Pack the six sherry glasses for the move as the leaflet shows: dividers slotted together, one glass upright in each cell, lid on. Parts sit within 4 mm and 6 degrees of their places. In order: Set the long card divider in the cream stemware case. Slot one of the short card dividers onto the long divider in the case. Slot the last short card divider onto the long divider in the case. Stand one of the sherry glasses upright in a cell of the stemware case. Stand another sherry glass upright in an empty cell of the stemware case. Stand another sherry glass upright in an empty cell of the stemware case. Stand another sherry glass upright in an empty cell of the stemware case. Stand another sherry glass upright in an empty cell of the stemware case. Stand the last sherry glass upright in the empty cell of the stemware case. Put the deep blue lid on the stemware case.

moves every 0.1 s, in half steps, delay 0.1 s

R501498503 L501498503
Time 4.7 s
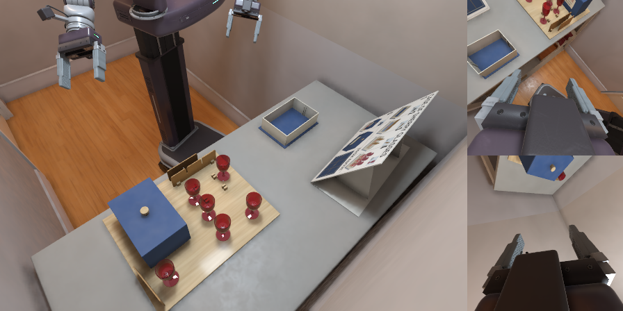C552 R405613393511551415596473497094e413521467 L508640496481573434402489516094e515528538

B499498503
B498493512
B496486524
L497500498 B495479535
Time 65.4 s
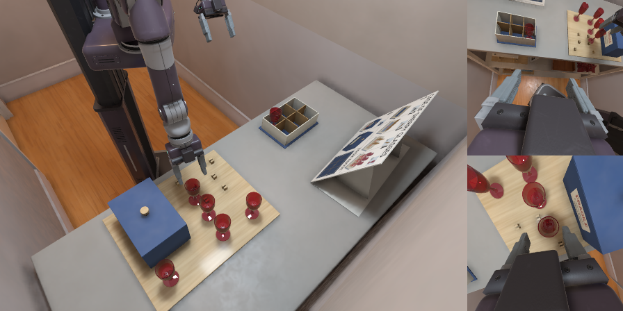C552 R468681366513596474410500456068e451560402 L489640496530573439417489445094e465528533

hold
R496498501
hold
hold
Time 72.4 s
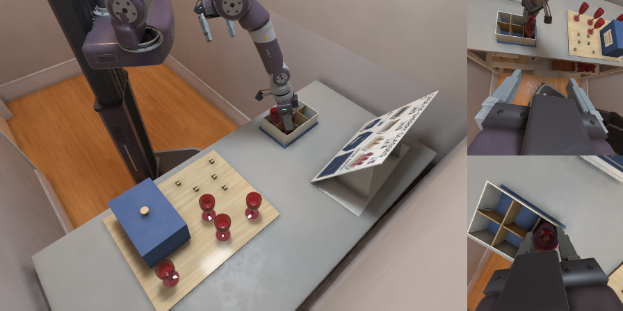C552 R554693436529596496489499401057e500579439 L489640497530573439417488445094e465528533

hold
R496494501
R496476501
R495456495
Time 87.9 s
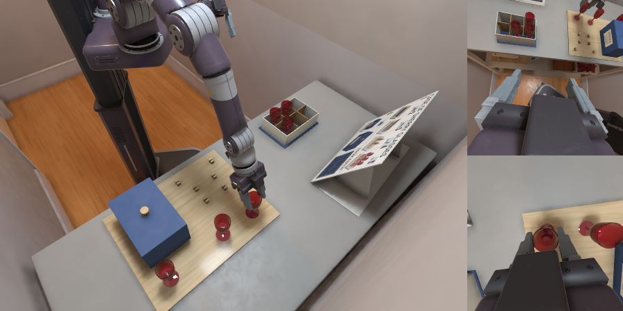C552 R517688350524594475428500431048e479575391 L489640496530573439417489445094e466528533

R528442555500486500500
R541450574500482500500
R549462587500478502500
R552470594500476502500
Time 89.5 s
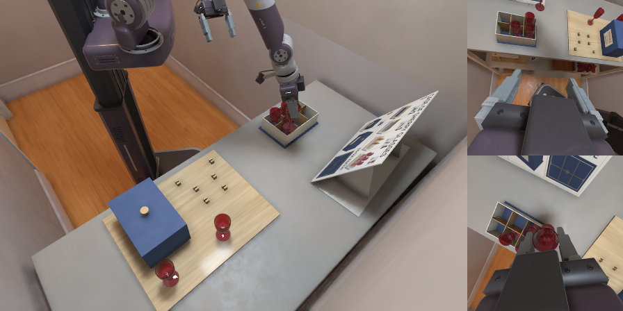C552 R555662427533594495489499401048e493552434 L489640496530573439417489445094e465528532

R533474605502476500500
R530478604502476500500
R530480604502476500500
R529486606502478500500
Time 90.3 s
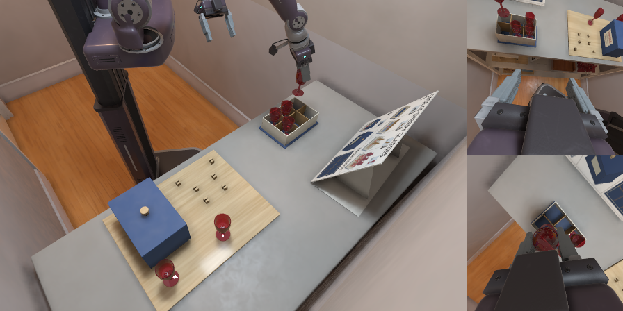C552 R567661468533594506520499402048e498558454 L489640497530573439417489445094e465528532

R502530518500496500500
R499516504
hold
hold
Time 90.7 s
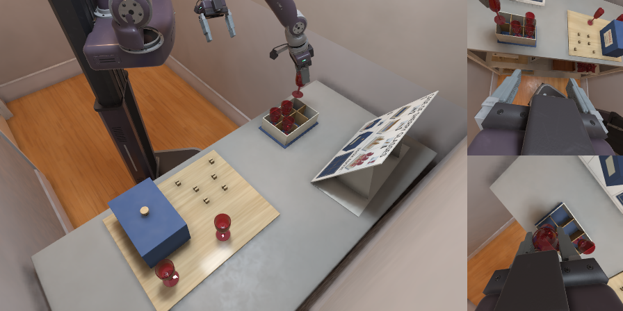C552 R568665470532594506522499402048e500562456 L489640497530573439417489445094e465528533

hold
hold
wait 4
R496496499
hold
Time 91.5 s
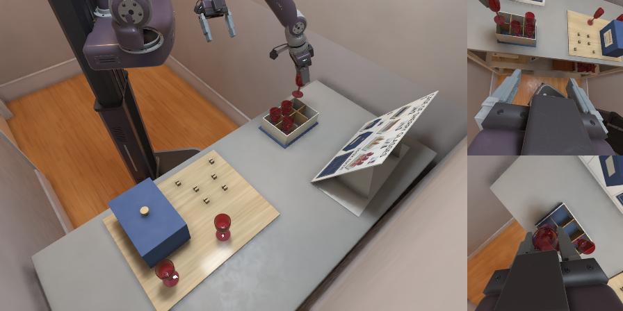C552 R568665470532594506522499402048e500562456 L489640497530573439417488445094e465528533

R498498499
hold
hold
R500520498501500498500
R500544498
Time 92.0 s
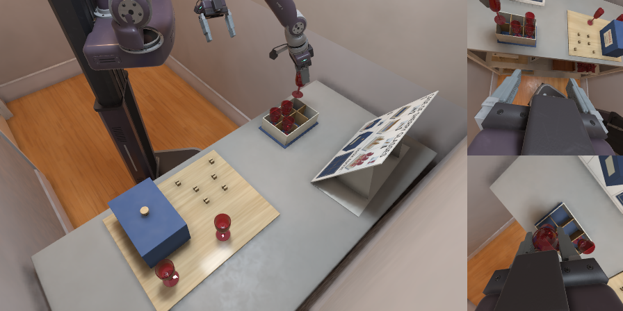C552 R568665470533594507522499402048e500564455 L489640497530573439417488445094e465528533

R500568498
R500580498
R498582499
R498574500
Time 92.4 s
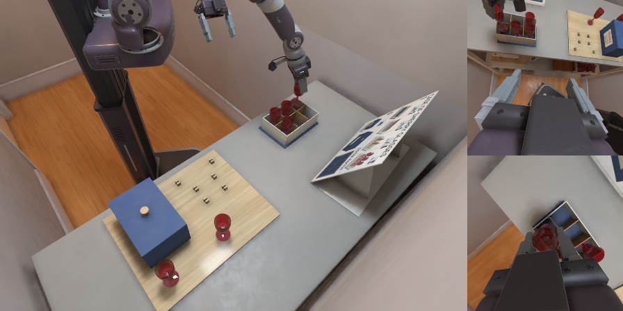C552 R568679469533594507522500402048e502573456 L489640497530573439417489445094e465528532

R498556500
R496538499
R496520499
hold
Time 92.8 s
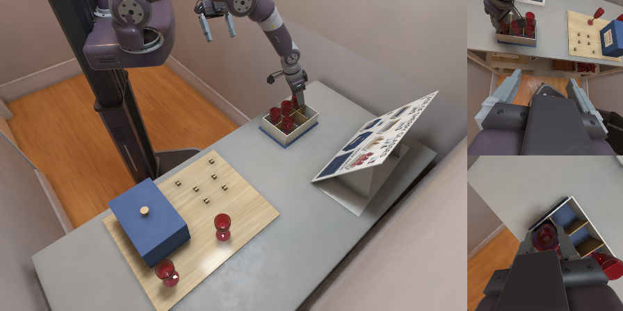C552 R568692469533594507522500402048e504585456 L489640497530573439417489445094e465528532

hold
hold
R498502500500500500510
R498502500500500500507
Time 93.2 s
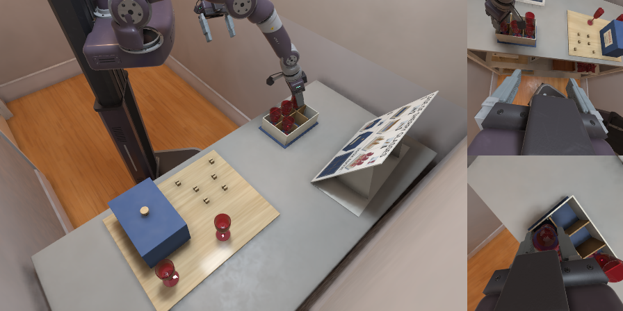C552 R568693469534594507522500402048e504586456 L489640497530573439417488445094e465528533

hold
hold
R498492499
R498472499
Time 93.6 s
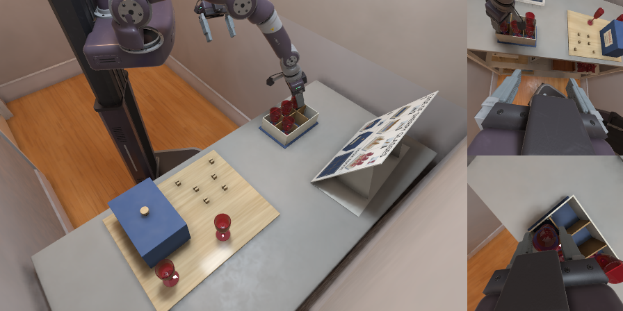C552 R568693469533594507522500402055e504586456 L489640497530573439417488445094e465528533

R495454495500502500500
R480452468500506500500e487450483
R464460437500512502513 Le498500500
R452474417500516502500
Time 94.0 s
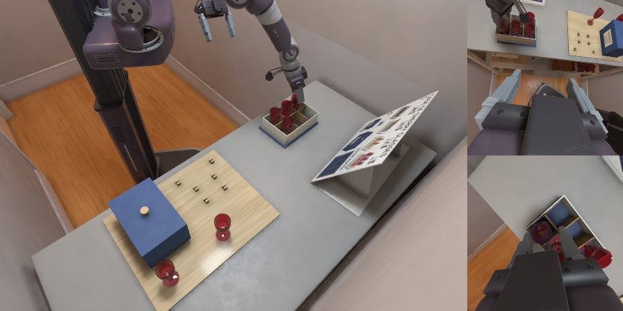C552 R565683463534594506517500401060e501575452 L489640497530573438417488446094e466528533

R446488406500518500500
R445494403500520500500
R445498403499522502500
R444500401499524502500
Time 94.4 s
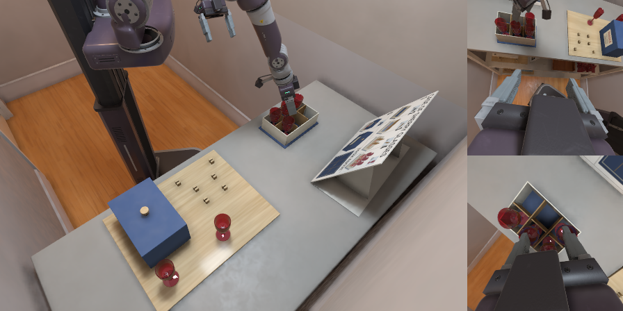C552 R553682443534594501502500400068e497567442 L489640496530573439417488446094e465528533

R444500401498524500500e502474444 Le498500500
R442500399500526500500e506474441 Le496500501
R441500395500526502500
R443500395499528502500
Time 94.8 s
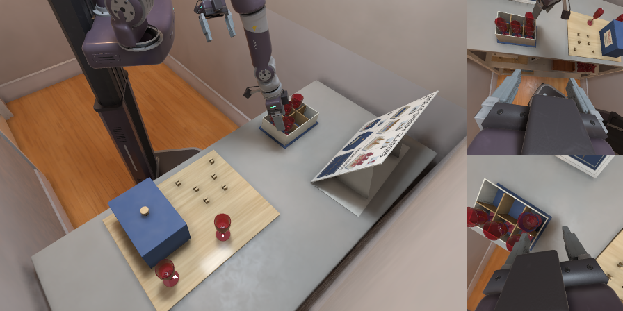C552 R543682425534594496486501401068e497563433 L489640497530573438417488446094e465528533

R442500399498528500500
R442498399498530500500
R442498399498530500500
R442500401498530500500
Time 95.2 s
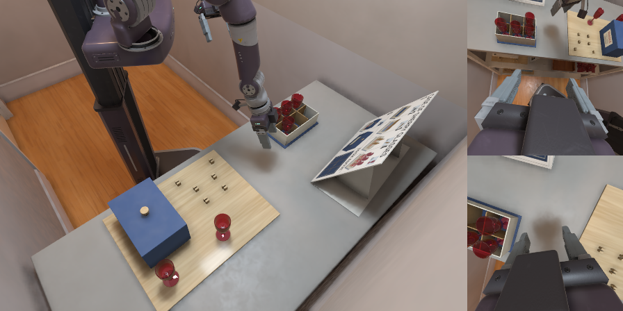C552 R529682401531594488463500407068e491561416 L489640496530573439417488446094e465529533

R440500402498530500500
R440498402498532500500
R440498402500532502500
R440498402500530502500
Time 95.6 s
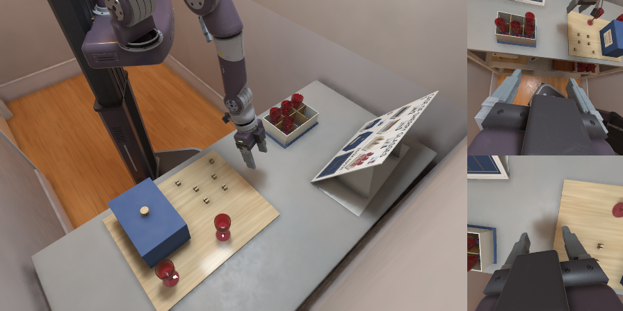C552 R517682380527594481443501418068e484561404 L489640496530573439417488446094e465529533

R441498403498530500500
R441498403498530500500
R440496402498530500500
R438496402498528500500
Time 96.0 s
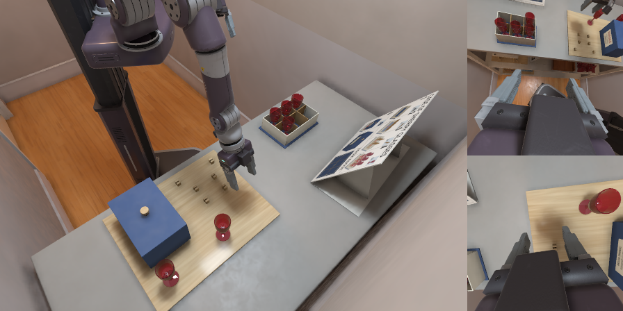C552 R505682359522594476426500433068e476562392 L489640496530573439417488446094e465529533

R439496404498526500500
R443496411498524500500
R449498420498520500500
R458498440500514500500
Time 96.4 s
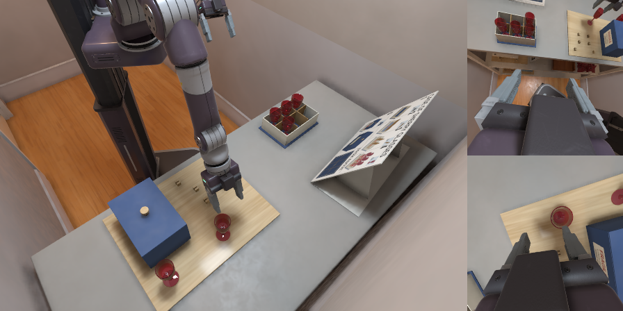C552 R496682343518594472416500445068e470564385 L489640496530573439417489445094e465529533

R469496460500510500500
R483496480
Re507492478
Re509490479
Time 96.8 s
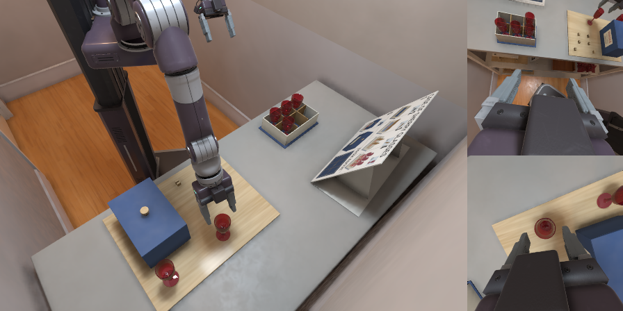C552 R491682335516594472413500450068e466566381 L489640496530573439417489445094e465529533

Re512490481
Re512490481
Re512490481
R499498502
Re514488480
Re514488480
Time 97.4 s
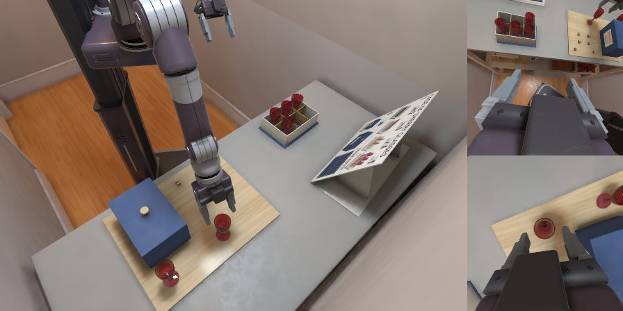C552 R491682335516594471413500450068e466566381 L489640496530573439417489445094e465529533

Re514488480
Re514488480
Re514488480
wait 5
R503510497
R506522490500500498500
R507530488
R506532490
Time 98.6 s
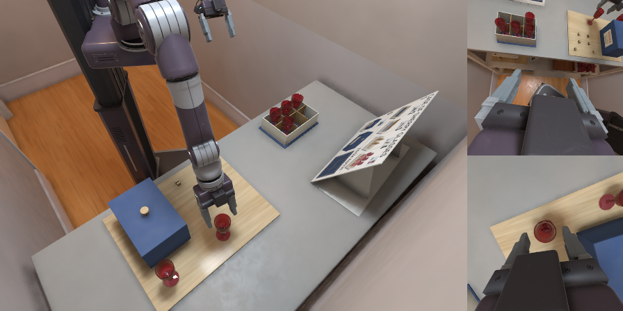C552 R493686333517594471413500450068e466571380 L489640496530573439417489445094e465529533

R504526493
R503518495
R500508500
hold
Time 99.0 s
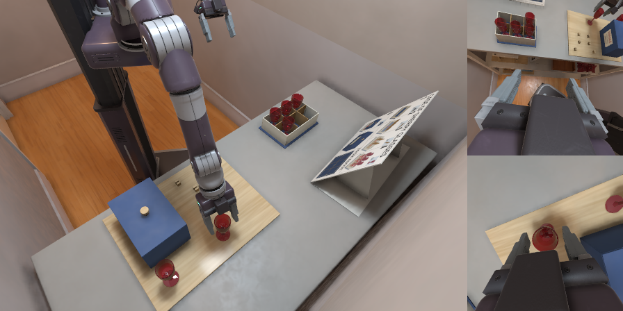C552 R493691332517594471413500450068e467576379 L489640496530573439417489445094e465529533

hold
hold
R498498500498500500476
hold
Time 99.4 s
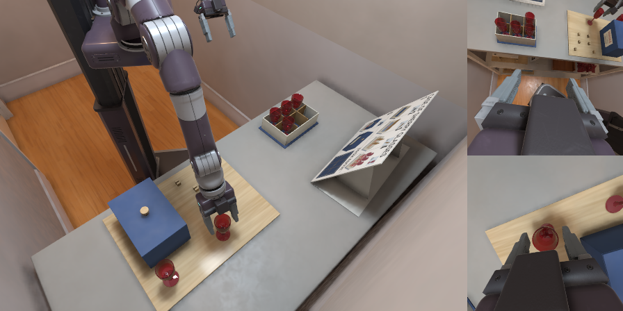C552 R493691332517594471413500450060e467576379 L489640496530573439417489445094e465529533

R499498502500500500500
hold
hold
R499498502500500500496
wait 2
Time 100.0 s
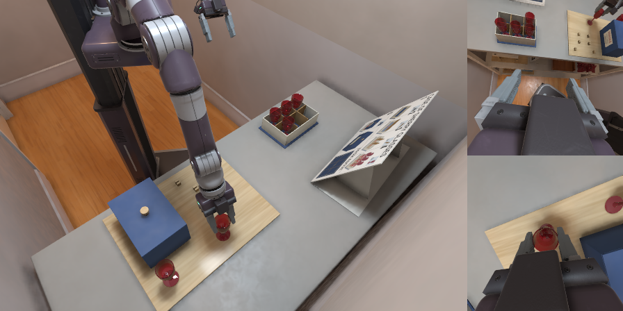C552 R493691332517594471413500450048e467576379 L489640496530573439417489445094e465529533

R500474502
R503450505500498500500
R523440525500492500500
R544444551500486500500
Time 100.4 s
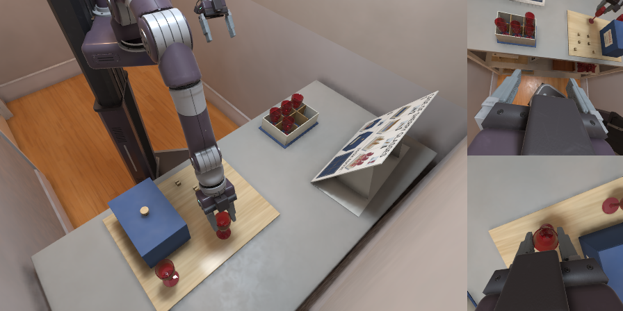C552 R494685333517594471414500449048e468568381 L489640496530573439417489445094e465529533

R563456569500480500500
R573468579500476500500
R577476584500474500500
R577480586502472500500
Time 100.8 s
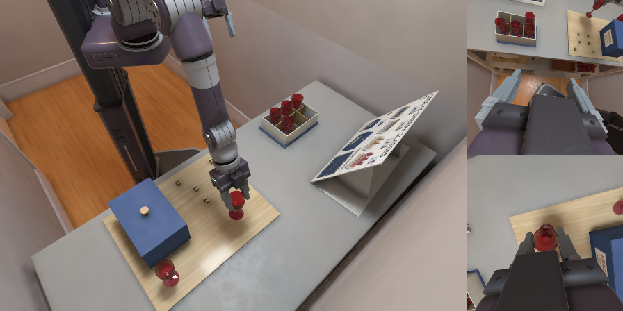C552 R506677345521594473421500438048e473561388 L489640496530573439417489445094e465529533

R578480590502472500500
R577478592500472500500
R575480593500472500500
R573480593500472500500
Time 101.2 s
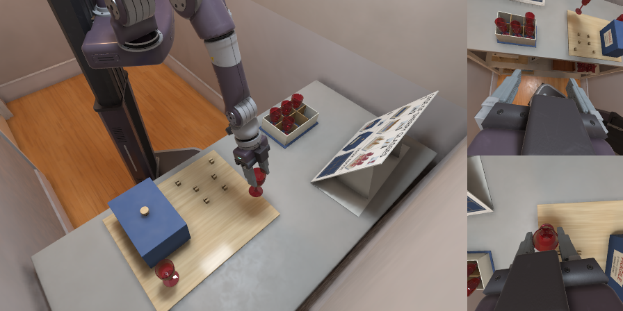C552 R523673365526594479438499422048e483556401 L489640496530573439417489445094e465529533

R571480596500474500500
R569478596500472500500
R566478597500472498500
R564480599501474498500
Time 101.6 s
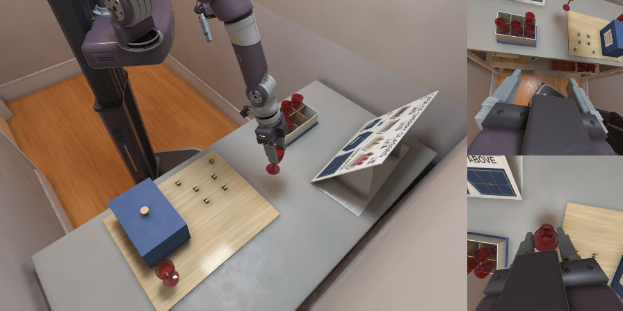C552 R538669384529594484455499411048e490554412 L489640496530573439417489445094e465528533

R563480602502474500500
R560480600500474500500
R558478601500474498500
R556480601502474500500
